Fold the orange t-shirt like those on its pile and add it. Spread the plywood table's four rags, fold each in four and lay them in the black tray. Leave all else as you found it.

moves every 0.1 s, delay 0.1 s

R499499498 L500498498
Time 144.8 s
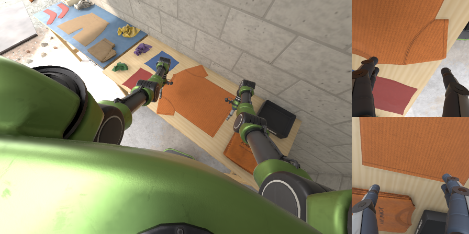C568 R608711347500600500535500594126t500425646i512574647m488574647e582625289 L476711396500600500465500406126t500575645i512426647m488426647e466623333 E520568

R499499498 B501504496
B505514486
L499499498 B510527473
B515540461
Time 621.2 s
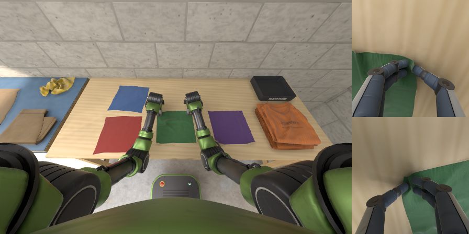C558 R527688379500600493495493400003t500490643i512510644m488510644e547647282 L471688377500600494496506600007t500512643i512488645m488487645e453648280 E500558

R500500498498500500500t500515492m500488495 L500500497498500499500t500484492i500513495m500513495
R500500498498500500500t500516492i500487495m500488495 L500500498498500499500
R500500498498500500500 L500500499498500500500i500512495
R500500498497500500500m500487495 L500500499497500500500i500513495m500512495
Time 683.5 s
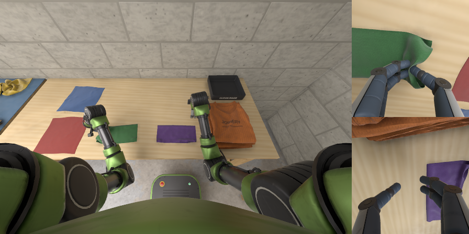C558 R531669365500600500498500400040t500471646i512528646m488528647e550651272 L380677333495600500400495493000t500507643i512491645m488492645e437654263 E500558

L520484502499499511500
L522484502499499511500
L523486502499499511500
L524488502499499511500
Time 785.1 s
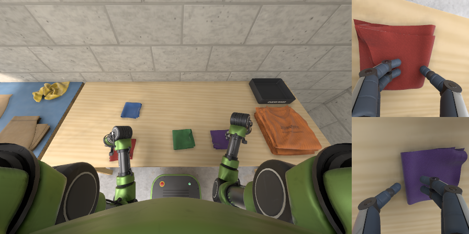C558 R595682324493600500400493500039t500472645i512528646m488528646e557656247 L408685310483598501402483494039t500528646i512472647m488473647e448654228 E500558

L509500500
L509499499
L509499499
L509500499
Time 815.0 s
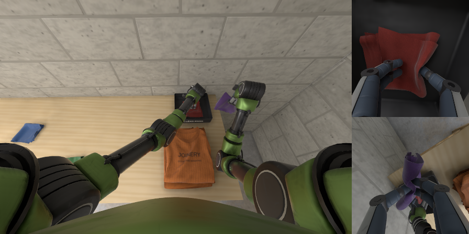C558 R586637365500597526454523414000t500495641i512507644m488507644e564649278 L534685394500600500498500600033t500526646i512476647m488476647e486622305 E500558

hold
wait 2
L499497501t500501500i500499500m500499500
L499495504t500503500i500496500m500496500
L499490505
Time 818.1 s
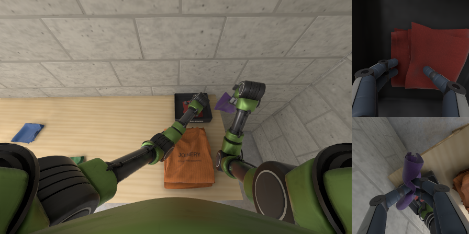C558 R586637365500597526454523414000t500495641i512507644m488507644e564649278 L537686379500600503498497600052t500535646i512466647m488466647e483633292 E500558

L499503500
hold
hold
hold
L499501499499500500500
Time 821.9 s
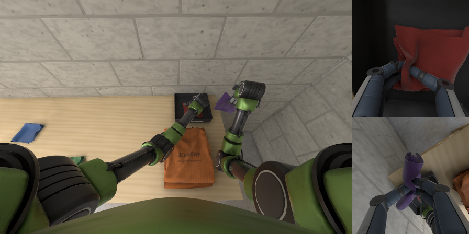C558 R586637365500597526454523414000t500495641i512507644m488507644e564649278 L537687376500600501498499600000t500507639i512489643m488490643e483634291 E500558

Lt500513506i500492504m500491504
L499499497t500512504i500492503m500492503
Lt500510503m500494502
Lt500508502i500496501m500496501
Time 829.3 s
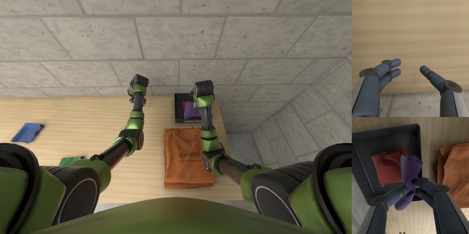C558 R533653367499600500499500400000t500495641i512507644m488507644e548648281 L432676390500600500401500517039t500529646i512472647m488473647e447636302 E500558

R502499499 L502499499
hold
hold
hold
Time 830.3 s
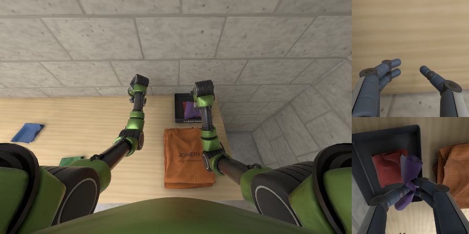C558 R534653367500600500499500400000t500495641i512507644m488507644e548648281 L432676390500600500401500517039t500529646i512472647m488473647e447636302 E500558

R500514510496500500500
R500514511
R500513513498500500500
R500513514498500500500
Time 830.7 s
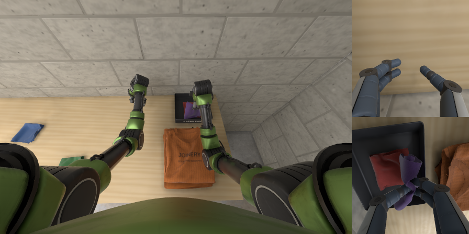C558 R533658371500600495499495400000t500495641i512507644m488507644e548647283 L432676390500600500401500517039t500529646i512472647m488473647e447636302 E500558

R500513514
R500512514
R500512514
R500512514
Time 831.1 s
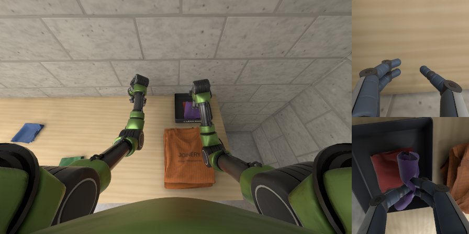C558 R533662375500600494499494400000t500495641i512507644m488507644e548646285 L432676390500600500401500517039t500529646i512472647m488473647e447636302 E500558

R500512514500500500500
R500512514
R500512514
R500512514
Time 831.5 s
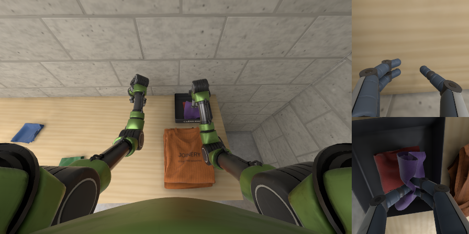C558 R533666379500600493499493400000t500495641i512507644m488507644e548644288 L432676390500600500401500517039t500529646i512472647m488473647e447636302 E500558

R500511512
R500508509
R500505505
hold
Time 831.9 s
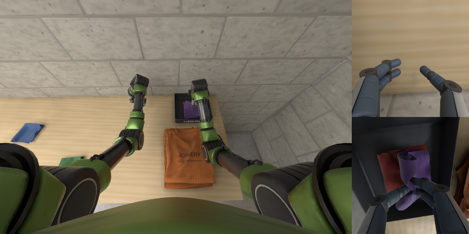C558 R533670384500600493499493400000t500495641i512507644m488507644e548643290 L432676390500600500401500517039t500529646i512472647m488473647e447636302 E500558

hold
hold
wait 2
R500501501
R500504504
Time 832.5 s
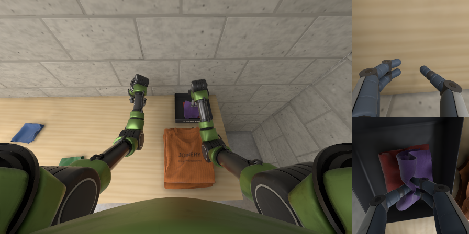C558 R533671384500600493499493400000t500495641i512507644m488507644e548643290 L432676390500600500401500517039t500529646i512472647m488473647e447636302 E500558

R500508507501500500500
R500511510502500500500
R500513511503500500500
R500514512
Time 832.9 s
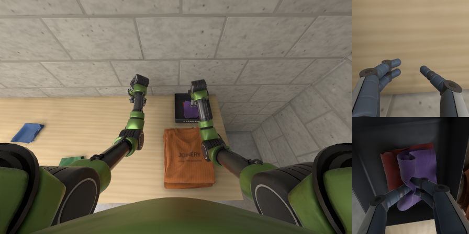C558 R533673387500600494499494400000t500495641i512507644m488507644e548643291 L432676390500600500401500517039t500529646i512472647m488473647e447636302 E500558

R500514512503500500500
R500515512503500500500
R500515511503500500500
R500515510503500500500
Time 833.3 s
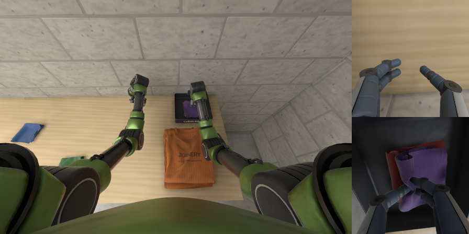C558 R533678391500600497499497400000t500495641i512507644m488507644e548642292 L432676390500600500401500517039t500529646i512472647m488473647e447636302 E500558

R500513509
R500510507502499501500
R500506504
R500502502502500500500
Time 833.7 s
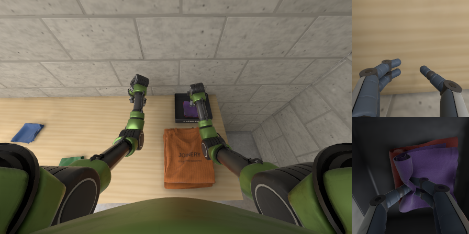C558 R533682394500600499499499400000t500494641i512507644m488507644e548642293 L432676390500600500401500517039t500529646i512472647m488473647e447636302 E500558

R500500500501500500500
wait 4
Rt500513493i500488495m500489495
R500498500t500510496i500491497m500491497
Rt500508497i500493497m500493498
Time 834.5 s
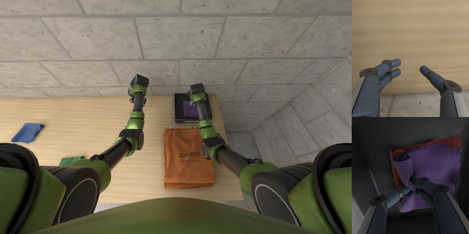C558 R533683395500600500499500400000t500494641i512507644m488507644e548642293 L432676390500600500401500517039t500529646i512472647m488473647e447636302 E500558

R500498501t500504499i500496499m500496499
R500498501t500495502i500504501m500503501
R501498502t500489503i500509502m500508502
R501498502t500489503m500508502
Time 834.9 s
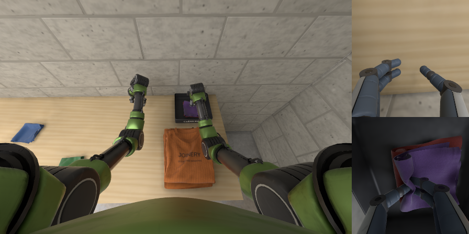C558 R533682395500600500499500400000t500492643i512509645m488509645e548641293 L432676390500600500401500517039t500529646i512472647m488473647e447636302 E500558

R500498503t500489502i500510501m500510501
R500498503t500495501i500505500m500505500
R500498503t500494500i500506500m500506500
R500498503t500496500
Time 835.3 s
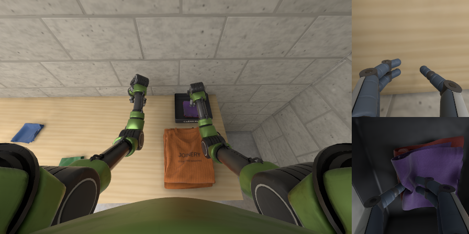C558 R533682396500600500499500400021t500481645i512518646m488518646e547641294 L432676390500600500401500517039t500529646i512472647m488473647e447636302 E500558

R500497503t500494500i500505500m500506500
R500496502t500496500i500504500
R500492501t500495500i500505500m500505500
R500488500i500504500m500504500
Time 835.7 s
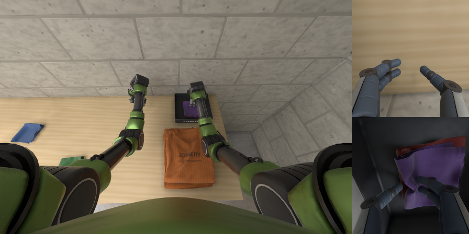C558 R533681397500600500499500400033t500474645i512524647m488524646e547640295 L432676390500600500401500517039t500529646i512472647m488473647e447636302 E500558

R500484500t500497500i500504500m500503500
R501481499i500502500m500502500
R501480497501500500500
R501479494502500500500
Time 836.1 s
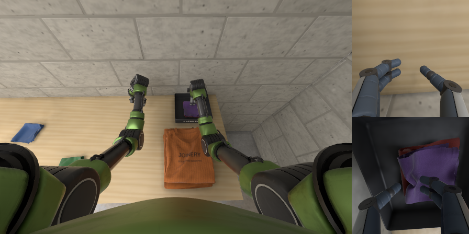C558 R533676398500600500499500400039t500471645i512527647m488527646e547639296 L432676390500600500401500517039t500529646i512472647m488473647e447636302 E500558

R500480491503500500500
R500480489
R500481488503499500500
R500482488
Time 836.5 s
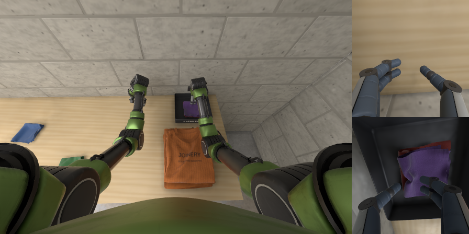C558 R533670395500600503499503400039t500471645i512527647m488527646e547641294 L432676390500600500401500517039t500529646i512472647m488473647e447636302 E500558

R500485489
R501487491501500500500
R501491494
hold
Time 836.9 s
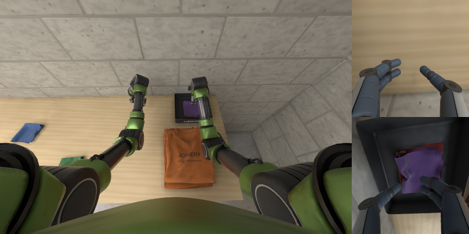C558 R533666392500600505500505400039t500471645i512527647m488527646e547642292 L432676390500600500401500517039t500529646i512472647m488473647e447636302 E500558

hold
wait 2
R500502497
R499505496498500500500
R499510493497500500500
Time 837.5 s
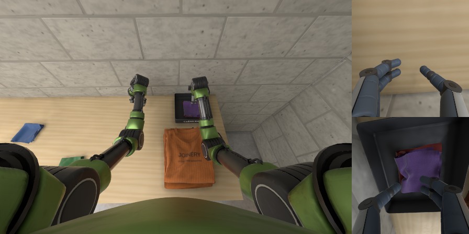C558 R533665392500600505500505400039t500471645i512527647m488527646e547642292 L432676390500600500401500517039t500529646i512472647m488473647e447636302 E500558

R499514491495500500500
R499517490494500500500
R498518490493500500500
R498519492493500500500
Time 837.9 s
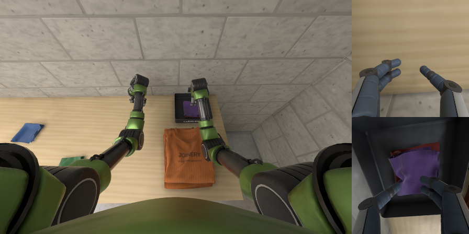C558 R533669390500600501500501400039t500471645i512527647m488527646e547642291 L432676390500600500401500517039t500529646i512472647m488473647e447636302 E500558

R498519495494500500500
R498520498
R498520500
R499520502
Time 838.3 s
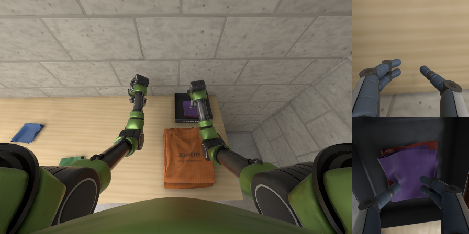C558 R532675388500600494500494400039t500471645i512527647m488527646e547642292 L432676390500600500401500517039t500529646i512472647m488473647e447636302 E500558

R500519504
R500516505
R500512506
R500507504
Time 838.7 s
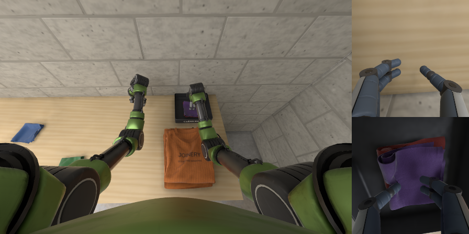C558 R532682389500600493500493400039t500471645i512527647m488527646e547642292 L432676390500600500401500517039t500529646i512472647m488473647e447636302 E500558

hold
hold
Rt500499500
hold
R500500499
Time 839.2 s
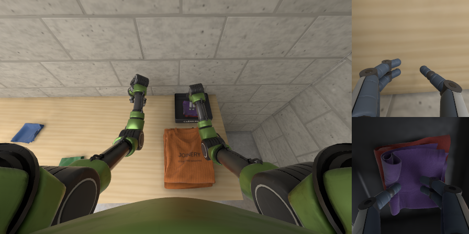C558 R532684390500600493500493400039t500471645i512527647m488527646e547642292 L432676390500600500401500517039t500529646i512472647m488473647e447636302 E500558

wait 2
R500495499
R500489499
R501480499t500499501
R501474498501500500500
R502471495502500500500
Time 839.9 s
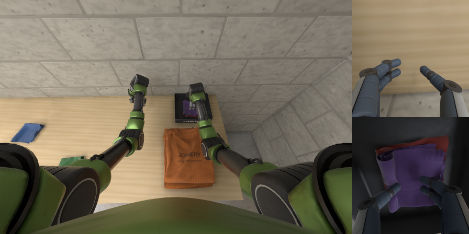C558 R532681390500600493500493400040t500471645i512527647m488527646e547642293 L432676390500600500401500517039t500529646i512472647m488473647e447636302 E500558

R503470491504500500500t500501500
R504470487504500500500
R505471485504500500500
R505476485503500500500
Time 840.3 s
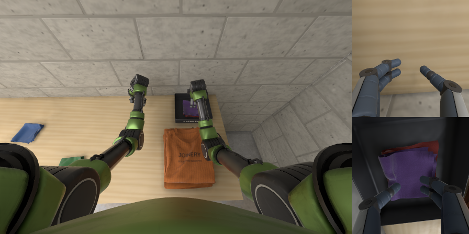C558 R532671388500600497500497400040t500471646i512527647m488527646e548643291 L432676390500600500401500517039t500529646i512472647m488473647e447636302 E500558

R504481488
R503488492
R501493496501500500500
hold
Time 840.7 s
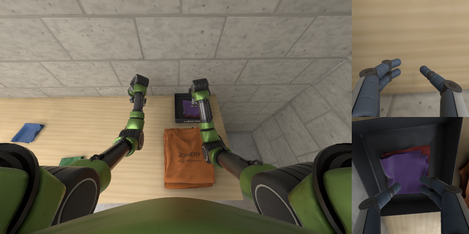C558 R534666385500600500500500400039t500471646i512527647m488527646e548644289 L432676390500600500401500517039t500529646i512472647m488473647e447636302 E500558

hold
hold
hold
B499503500
B499509501
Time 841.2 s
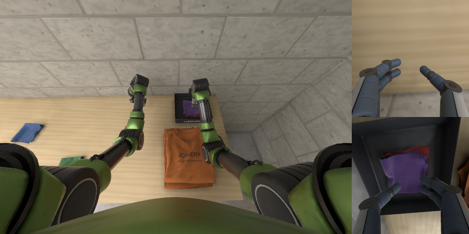C558 R534665385500600500500500400039t500471646i512527647m488527646e548644289 L432676390500600500401500517039t500529646i512472647m488473647e447636302 E500558

B498515502
B496521502
B495528502
B494534503
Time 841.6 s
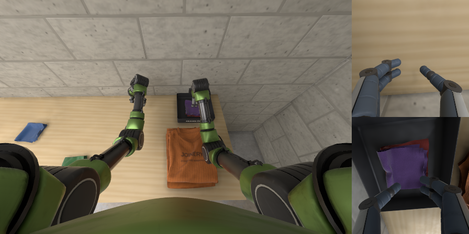C558 R533665384500600500500500400039t500471646i512527647m488527646e547644288 L432676390500600500401500517039t500529646i512472647m488473647e446636302 E500558

R499499498 B493539504
B492543504
B492548504
B491553505
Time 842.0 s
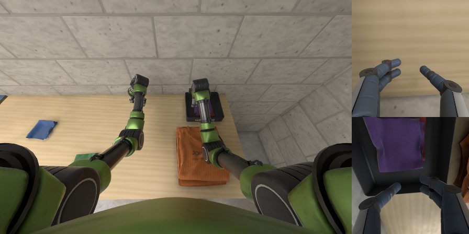C558 R533665384500600500500500400039t500471646i512527647m488527646e545644288 L432676390500600500401500517039t500529646i512472647m488473647e444636301 E500558

B490557506
B489561506
B489564506
B488567506
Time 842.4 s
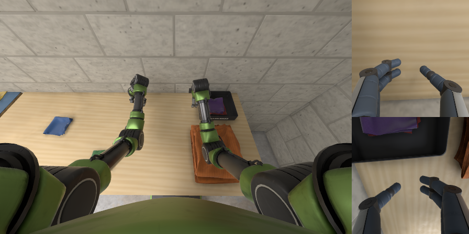C558 R534665384500600500500500400039t500471646i512527647m488527646e548644288 L432676390500600500401500517039t500529646i512472647m488473647e447636302 E500558

B488569507
B487571507
B487572507
B487573507
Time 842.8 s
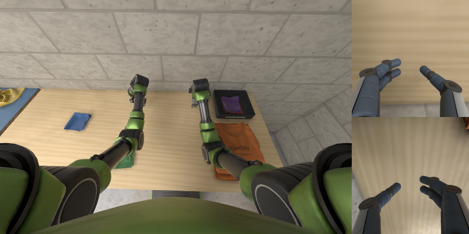C558 R534665384500600500500500400039t500471646i512527647m488527646e548644288 L432676390500600500401500517039t500529646i512472647m488473647e447636302 E500558

B487573507
B487572507
B487571507
B488570507
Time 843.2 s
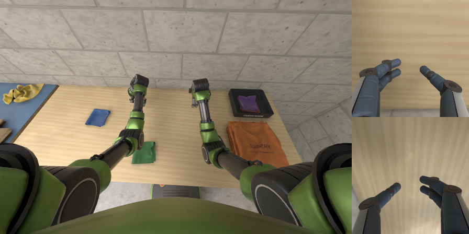C558 R534665384500600500500500400039t500471646i512527647m488527646e548644289 L432676390500600500401500517039t500529646i512472647m488473647e448636302 E500558

B488569506
B488566506
B489562506
B490559506
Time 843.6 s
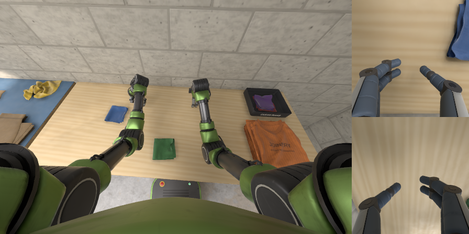C558 R534665384500600500500500400039t500471646i512527647m488527646e545644288 L432676390500600500401500517039t500529646i512472647m488473647e444636301 E500558

B490555505
B491551505
B492546505
B493541504
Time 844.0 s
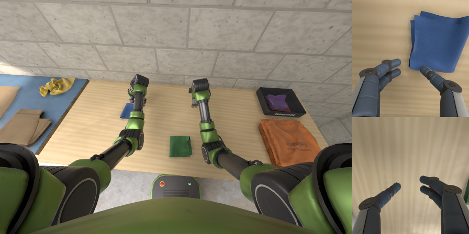C558 R534665385500600500500500400039t500471646i512527647m488527646e549644289 L433676390500600500401500517039t500529646i512472647m488473647e448636302 E500558

B494536503
B495530503
B496524502
B497518502
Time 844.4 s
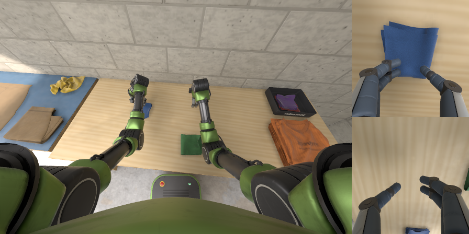C558 R534665385500600500500500400039t500471646i512527647m488527646e549644289 L433676390500600500401500517039t500529646i512472647m488473647e448636302 E500558

B498512501
B499506501
hold
hold
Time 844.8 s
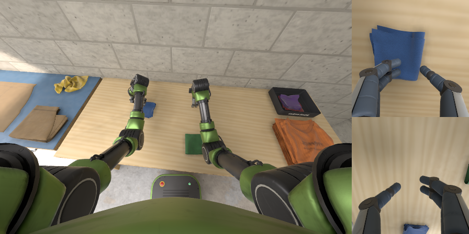C558 R534665385500600500500500400039t500471646i512527647m488527646e549644289 L433676390500600500401500517039t500529646i512472647m488473647e448636302 E500558

hold
hold
hold
R500499491 L499500499
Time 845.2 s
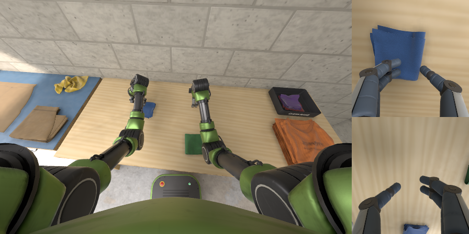C558 R534665385500600500500500400039t500471646i512527647m488527646e548644289 L432676390500600500401500517039t500529646i512472647m488473647e447636302 E500558

R500500481 L498500499
R501502467499500500500 L497501499500500499500
R501502456498500500500 L496502499500500498500
R501504449 L495503499
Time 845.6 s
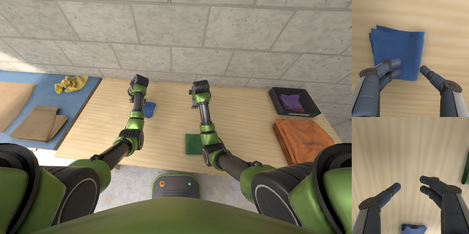C558 R534665380500600500500500400039t500471646i512527647m488527646e548646285 L432676390500600500401500517039t500529646i512472647m488473647e447636302 E500558

R501504446498500500500 L495503499500500498500
R501506445497501500500 L495503499500500498500
R500506445 L495503499500500498500
R500508445497501500500 L496504499500501497500
